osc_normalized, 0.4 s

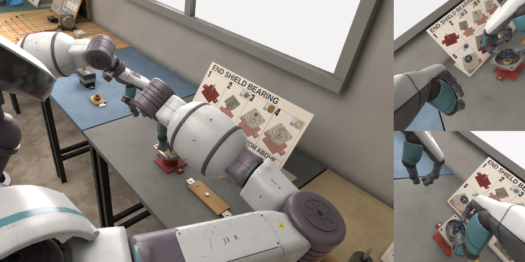R 641 69 884, 0 0 -100, 98 20 0, 18, tips 24 32 133, 26 84 136, 8 55 81. L 682 277 890, 0 1 -100, -90 43 0, 9, tips 21 -43 153, 30 -72 154, 6 -72 154. Base. Camera 83 -482 1488, 64 52 -57, 67 -73 9

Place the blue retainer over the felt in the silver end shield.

[0.005, -0.004, -0.068, 0.000, 0.000, 0.000, 0.96, 0.000, 0.000, 0.000, 0.000, 0.000, 0.000, 0.000, 0.000, 0.000, 0.000, 0.000, 0.000, 0.000, 0.000, 0.000, 0.85, 0.000, 0.000, 0.000, 0.000, 0.000, 0.000, 0.000, 0.000, 0.000, 0.000, 0.000, 0.000]
